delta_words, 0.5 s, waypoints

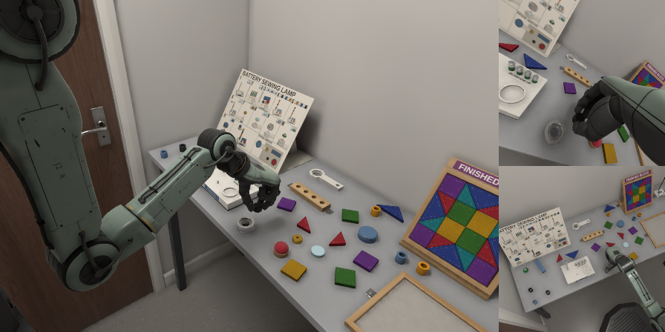R 35 605 737, 1 100 -1, 88 -1 48, 17, tips 19 37 148, 31 73 150, 8 73 149, -13 51 67. Base. Camera 704, 1 54 84, 100 -2 0

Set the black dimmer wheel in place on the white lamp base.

R left 97 down 7 away 141 ccw 11 close 15t501513496i498493497m500494498r500500500 B500500500
